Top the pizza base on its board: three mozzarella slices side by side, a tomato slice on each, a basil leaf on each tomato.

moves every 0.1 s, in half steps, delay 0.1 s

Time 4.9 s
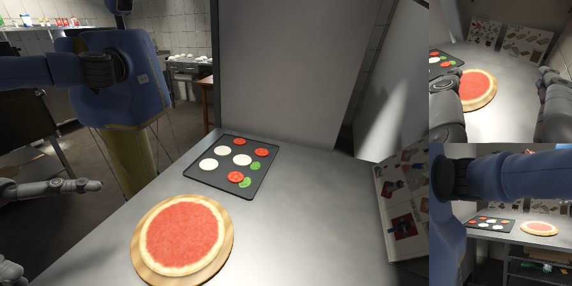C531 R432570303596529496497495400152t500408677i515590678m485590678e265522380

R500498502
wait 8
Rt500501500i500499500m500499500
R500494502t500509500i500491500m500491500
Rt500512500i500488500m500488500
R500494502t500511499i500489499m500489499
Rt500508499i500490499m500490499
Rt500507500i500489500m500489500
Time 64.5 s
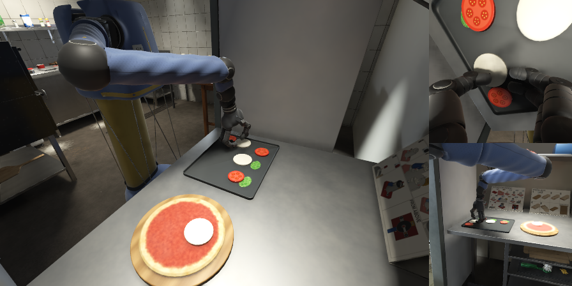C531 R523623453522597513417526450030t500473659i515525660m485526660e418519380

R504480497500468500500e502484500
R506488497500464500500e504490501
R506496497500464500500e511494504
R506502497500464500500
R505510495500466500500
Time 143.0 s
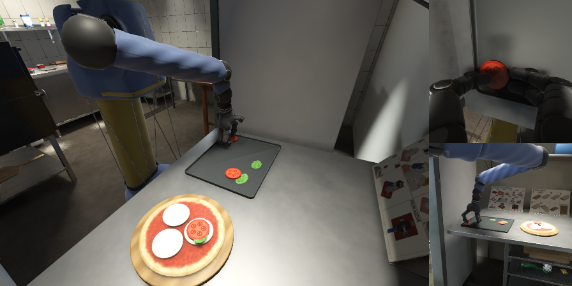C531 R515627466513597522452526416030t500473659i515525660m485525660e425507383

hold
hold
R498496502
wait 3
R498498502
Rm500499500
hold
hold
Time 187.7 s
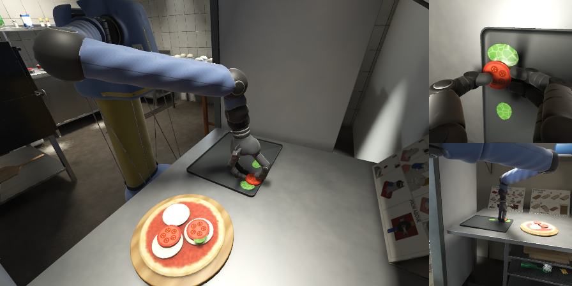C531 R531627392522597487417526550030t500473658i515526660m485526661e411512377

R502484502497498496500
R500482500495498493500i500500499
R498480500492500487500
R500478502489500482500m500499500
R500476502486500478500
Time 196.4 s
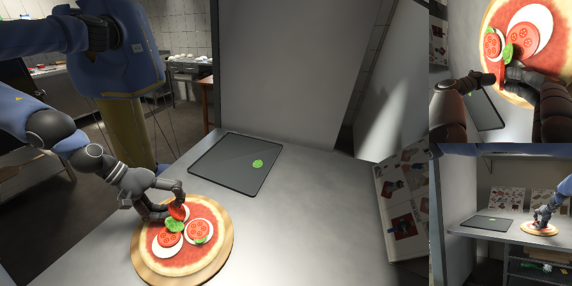C531 R468614346567574504426567495018t500479658i515519660m485519660e313505374

R498500502499500520500t500497500i500503500m500503500
R498504502498500525500t500493500i500506500m500506500
R498508502499500529500t500497500i500502500m500502500
R501508504499500529500t500494500i500506500m500506500
R501508504499500529500t500498500i500503500m500503500
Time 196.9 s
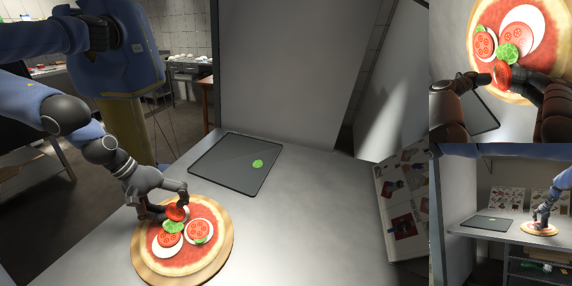C531 R467616346550586503414550494031t500472658i515526660m485526660e321507372

R499508504499500529500t500495500i500506500m500506500e568512483
R498506502498500525500e563506486
R494502501499500518500
R486500500498500514500m500501500
R480496501
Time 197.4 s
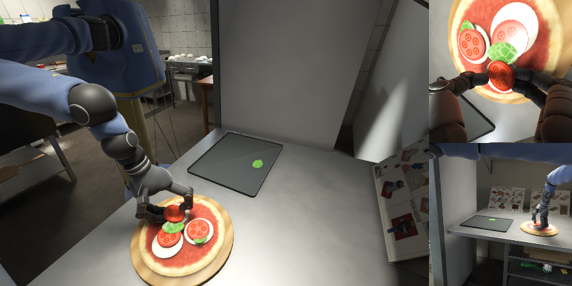C531 R466619346531595502405532494042t500467658i515532660m485532660e335509369

R476494502
R474492502500500498500
R478490502
R486492502
hold
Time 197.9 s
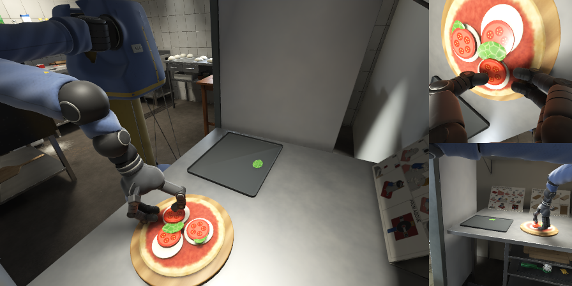C531 R460618345531595502405531493043t500467658i515532660m485532660e331508369

hold
hold
R504486512t500499500i500501500m500501500
R512478522
R526476534500502500500
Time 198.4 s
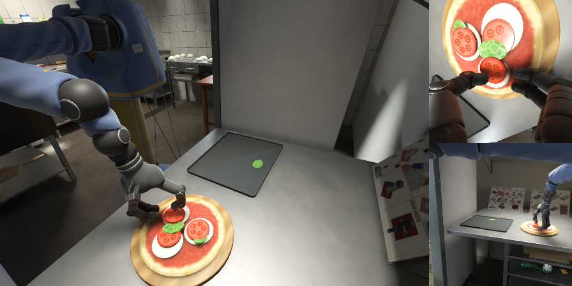C531 R461617347531595502405531493043t500466658i515533660m485532660e331508369

R542480544500504502500
R552490544501504504500
R555500542499504506500
R553512538499506506500
R546520533
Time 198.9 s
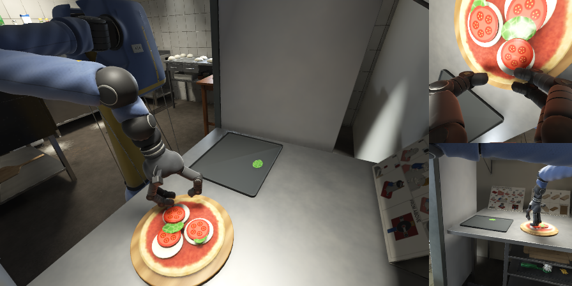C531 R473615357527596501404527497044t500466658i515533660m485533660e341510368

R530522522500502502500
R512516510
R500506500
R497498494
R497496494
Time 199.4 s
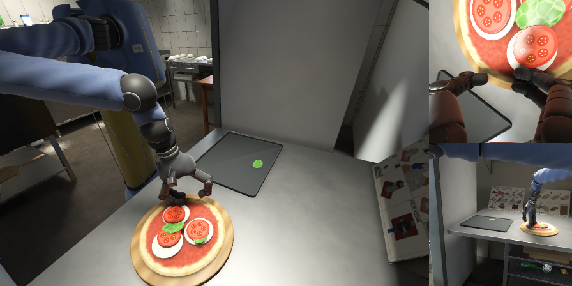C531 R478620360526597500403526499044t500466658i515533660m485533660e350512367

R497498494
R497498494
R495496497
R496496499
R498496498
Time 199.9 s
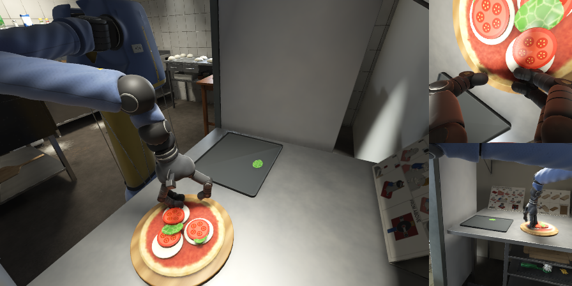C531 R478620358526597500403526498044t500466658i515533660m485533660e349512367

hold
hold
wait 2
R501476506498500498500
R508456513495498495500
R518448523488494488500
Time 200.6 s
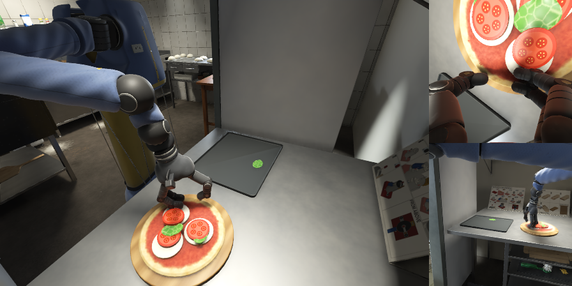C531 R478618358526596500404526498044t500466658i515533660m485533660e349512367

R527454530481490483500
R532464533476486479500
R532474535474486480500
R530482536474486480500e478496502
R532486537473484482500
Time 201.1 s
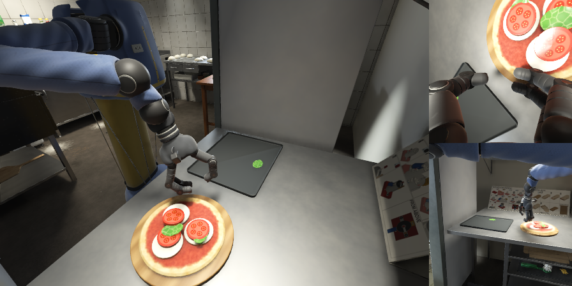C531 R485608365541590487409539483044t500466658i515533660m485533660e343510368

R537486539473484482500
R538490545471484486500
R542492546472482488500
R548492549472482492500
R553496554471480499500
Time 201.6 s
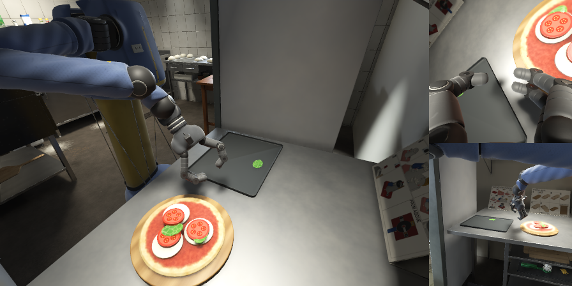C531 R495605374555579474419544462044t500466658i515533660m485533660e345512367

R560498559472478504500
R564500561478478512500e595508499
R566502560483480519500
R564504557488480524500
R557506554494482527500
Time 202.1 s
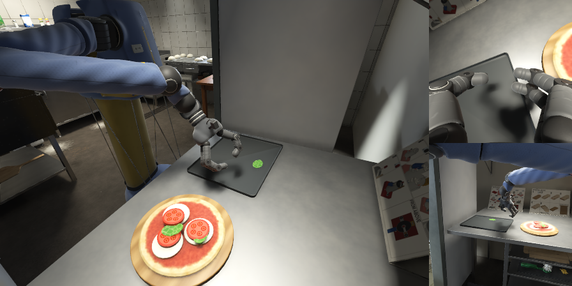C531 R512606390557575467428527436044t500466658i515533660m485533660e367515367

R550506547501484530500
R545508543503484532500
R543508538507486531500
R540510534509486533500
R538512532511486533500e598488531
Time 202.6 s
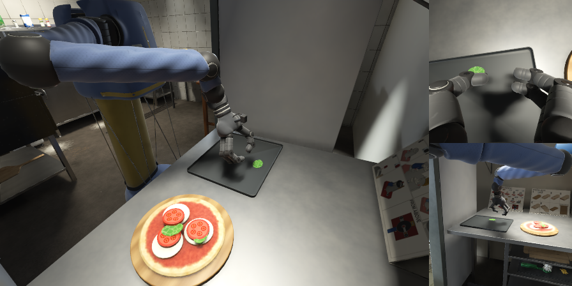C531 R526609402540588476435508424044t500466658i515533660m485533660e397514372

R535514531511486531500e595478533
R535516531513486530500e597472539
R535518529515488530500e600468545
R535524529517488528500e601472549
R531530527514488526500e596480553
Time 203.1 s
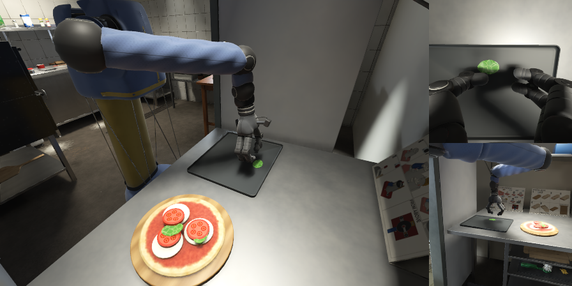C531 R535615410515598491445500417044t500466658i515533660m485533660e423507382

R524534521511492518500
R514538514506498511500
R505522507503500504500e529492518
Re513480508
hold
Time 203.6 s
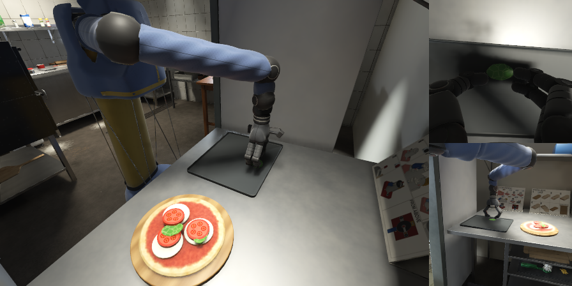C531 R541624415500600500450500414044t500466658i515533660m485533660e440504392

hold
R501512504
R503520506
R501514506
hold
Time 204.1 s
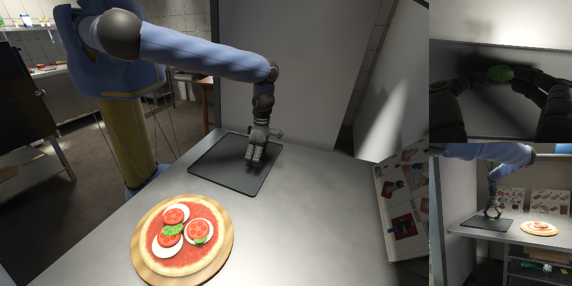C531 R541626416500600500450500414044t500466658i515533660m485533660e441504393

hold
hold
hold
R500500502
R502504500
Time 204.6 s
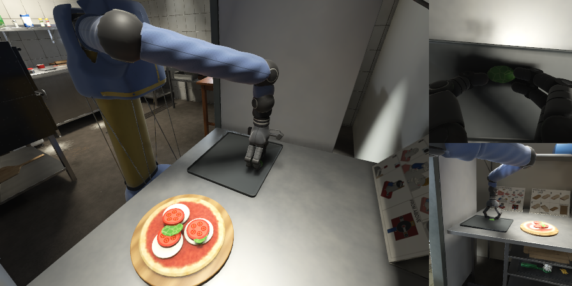C531 R541627416500600500450500414044t500466658i515533660m485533660e440505392

R502506500
R500506502
R498506502
R496508503
R498496502
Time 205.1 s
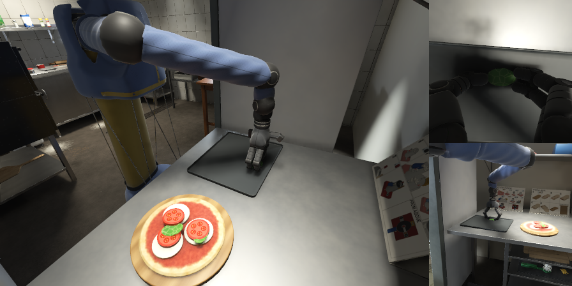C531 R542629415500600500450500414044t500466658i515533660m485533660e441506393

hold
hold
hold
hold
hold
hold
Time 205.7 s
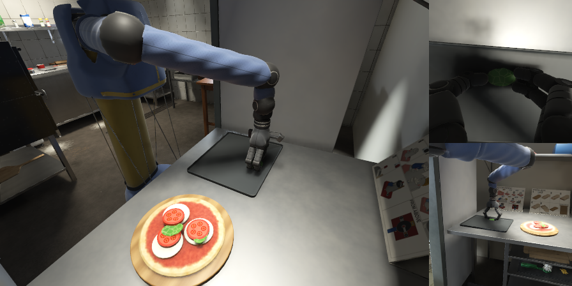C531 R542629415500600500450500414045t500466658i515533660m485533660e441506393

Rt500505500i500496500m500496500
R498498502t500513500i500488500m500488500
Ri500488500m500488500
Rt500510500i500488500m500488500
Ri500495500m500495500
Rt500497500i500499500m500499500
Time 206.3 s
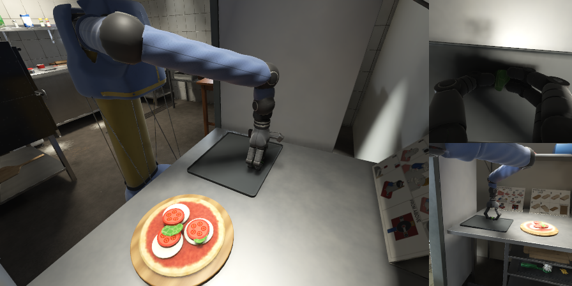C531 R541629415500600500450500414020t500478658i515521660m485521660e441506393

Rt500496499i500498499m500498499
Rt500499499i500496499m500496499
Rt500502499i500495499m500495499
Rt500503499i500496499
Rt500503499i500497499m500497499
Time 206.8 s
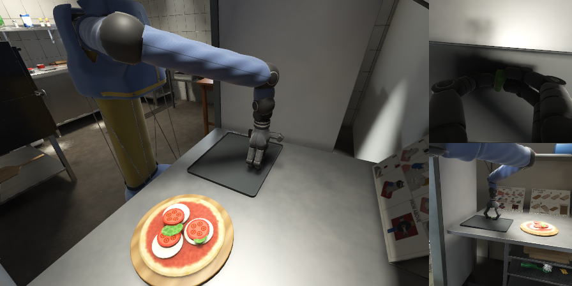C531 R541629415500600500450500414016t500478657i515516659m485516659e441506393

Rt500503500i500497500m500497500
hold
Rt500502500i500498500m500498500
R498494502t500501500i500499500m500499500
R498488502t500500501
R498480502i500500501m500500501
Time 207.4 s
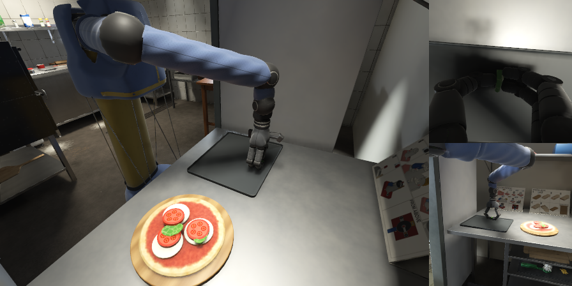C531 R541629415500600500450500414007t500482657i515512659m485512659e441506393

R498470502
R498462502
R498454502i500499500m500499500e507450507
R498458502e512454510
R501472504
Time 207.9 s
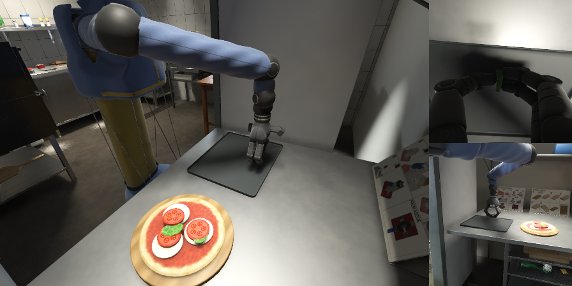C531 R541622415500600500449500414008t500481658i515512660m485512660e440499393

hold
hold
hold
hold
R487480496495502495500
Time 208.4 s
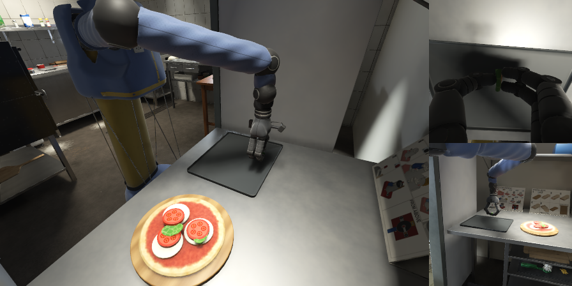C531 R541619415500600500450500414007t500481658i515511659m485511659e440496393

R475466486490502489500
R464466475483504482500
R459474470478506475500
R457480470475508474500
R457482470477508471500
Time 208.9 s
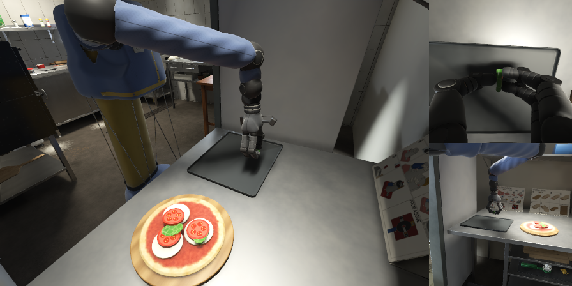C531 R535613410513598488447497415007t500481658i515511659m485511659e427493385

R457484470477508471500
R452488467477508471500
R450490466477510471500
R447490460479510471500
R442488455479510471500e406518472
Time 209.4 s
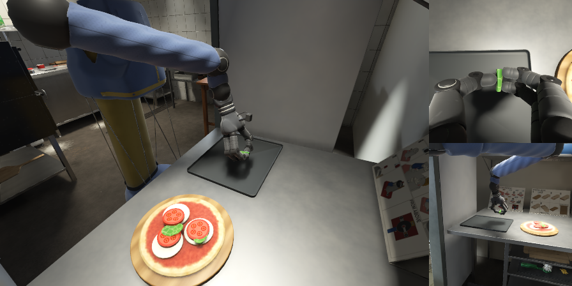C531 R524609399536587466439495421007t500481658i515511659m485511659e406494375

R433488450481512471500e400520471
R426490443485514472500e384528472
R421492436488514476500e371530480
R418492432495514481500e367524481
R420490434500514486500
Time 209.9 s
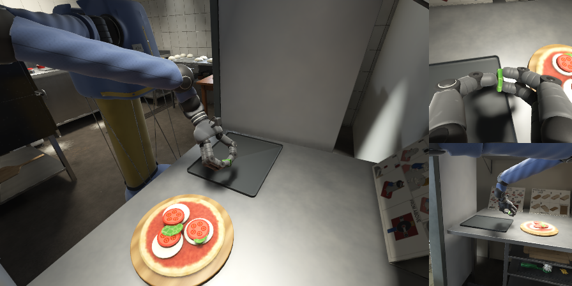C531 R506607383551569449429501430007t500481658i515511659m485511659e378500368

R420492432505514493500
R422496431512516500500
R424496433519516507500
R428496433523516515500
R433500438524514521500
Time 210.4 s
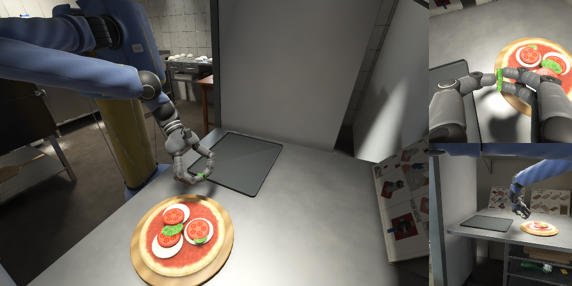C531 R485606364546572448420509441007t500481658i515511659m485511659e349503367

R440502445526512524500e488486500
R445508448526512526500
R452510453525512526500
R462518466518508521500
R472520478510504515500
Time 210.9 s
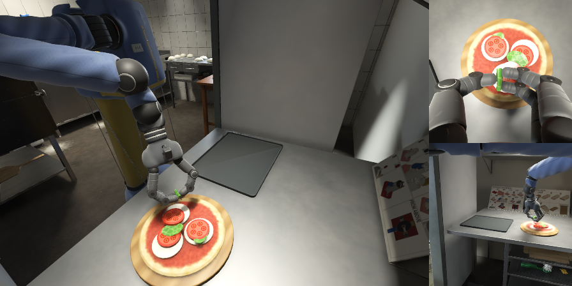C531 R468609348524590463413504452007t500481658i515511659m485511659e344501367

R484514490506502509500
hold
hold
hold
hold
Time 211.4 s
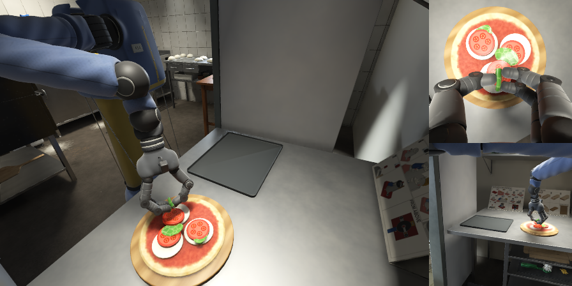C531 R465612345517593467411500454007t500481658i515511659m485511659e346500367

hold
R500512502
R500526502498500498500
R500524502
R498512502t500500501m500500501
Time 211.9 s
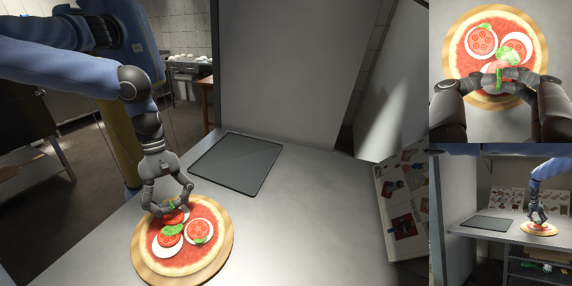C531 R465615345517593467411500454007t500481658i515511659m485511659e347501367

R500502502t500497501i500505501m500505501
Rt500491501i500513501m500513501
Rt500487501i500518501m500518500
Ri500515500
R498496502
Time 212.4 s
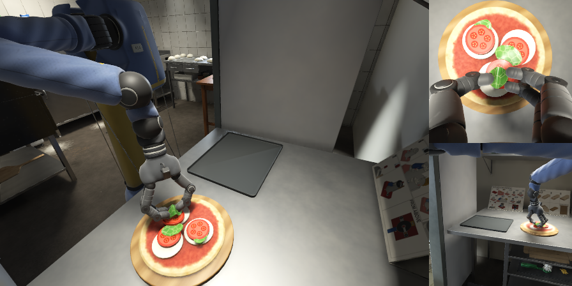C531 R465617345518593466411500454026t500474659i515522660m485522660e347502367

hold
hold
R499480504t500500499m500501500
R499460508t500498499i500502500m500503500
R499434520498500498500t500494505i500510510m500511510
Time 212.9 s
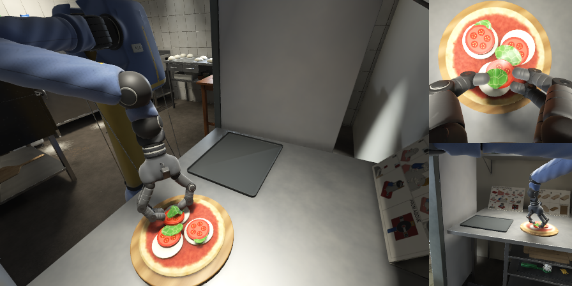C531 R465617345518593466411500453040t500468659i515531660m485530660e347501367

R499418535493500497500t500487515i500516517m500516517
R500414551489500494500t500475517i500524515m500524515
R502422562485500492500t500472511i500526508m500525508e488488504
R504430572482502489500t500471504i500525502m500525502e500488500
R505436580480502487500t500473500i500527500m500527500e510490498
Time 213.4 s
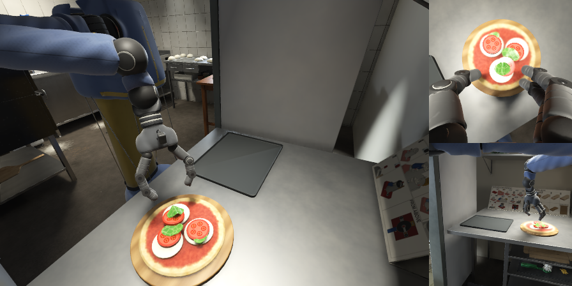C531 R465597355522589460412501453090t500443676i515556678m485556678e342499368

R502444587478500487500t500477500i500521501m500521501e518486499
R502452587478500487500t500485500
R503466566482500491500i500509500m500509500
R504480548489500494500t500495499e534482499
R502488536491500495500m500504499e535470501
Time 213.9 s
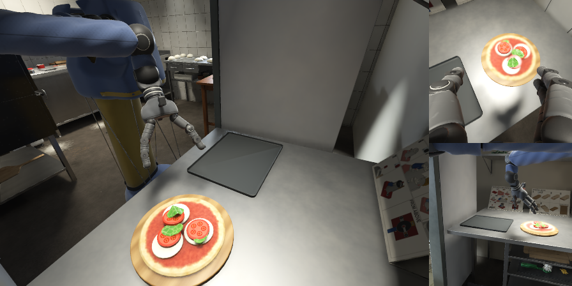C531 R466583374532576444412503453152t500411677i515587679m485587679e349495367

R501486534491500495500t500498500e535452503
R502484536493500495500e539442506
R500482538493500495500e550438510
R501484542491500495500e567424516
R501484542491500495500e581414523
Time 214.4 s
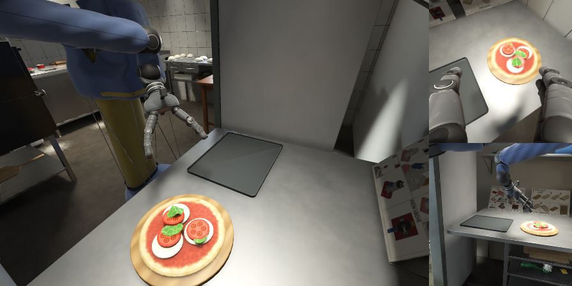C531 R467580383537570439412504453152t500408677i515590678m485591678e362481368

R500488528e552444518
Re513486504
hold
hold
R499496504
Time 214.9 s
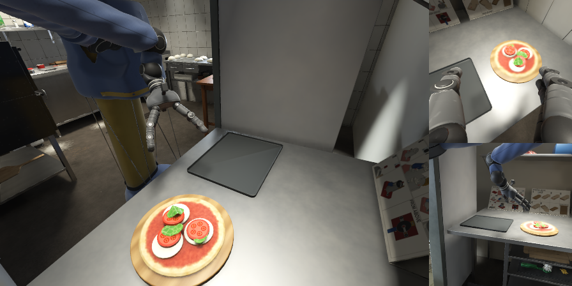C531 R467578388538567436412504453152t500408677i515590678m485591678e373468372

hold
hold
hold
hold
hold
